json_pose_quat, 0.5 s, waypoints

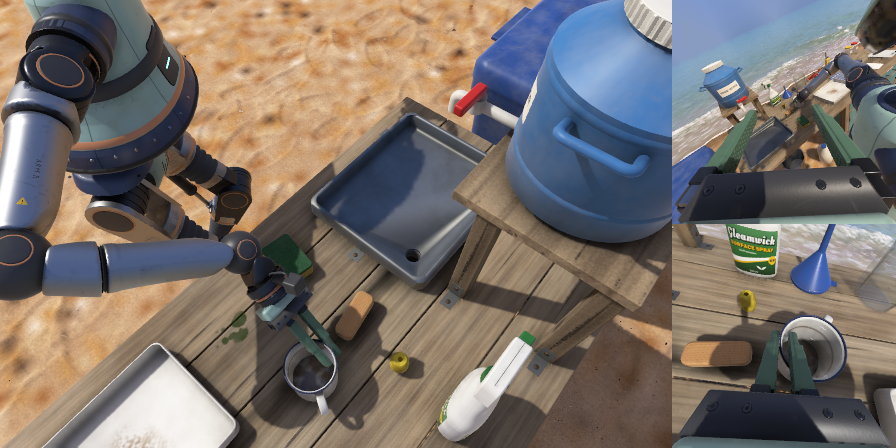R 446 -576 58, 56 -55 -62, -66 -75 7, 12. L 252 114 539, 26 -93 -25, -95 -20 -23, 80. Camera 478 -798 807, -1 54 -84, 100 -5 -4
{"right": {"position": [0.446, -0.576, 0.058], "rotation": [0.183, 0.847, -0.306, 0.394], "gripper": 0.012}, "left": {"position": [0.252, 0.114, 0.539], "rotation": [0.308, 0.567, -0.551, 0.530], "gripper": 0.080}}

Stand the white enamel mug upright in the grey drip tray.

{"right": {"position": [0.445, -0.562, 0.108], "rotation": [0.174, 0.851, -0.293, 0.399], "gripper": 0.008}, "left": {"position": [0.253, 0.113, 0.539]}}
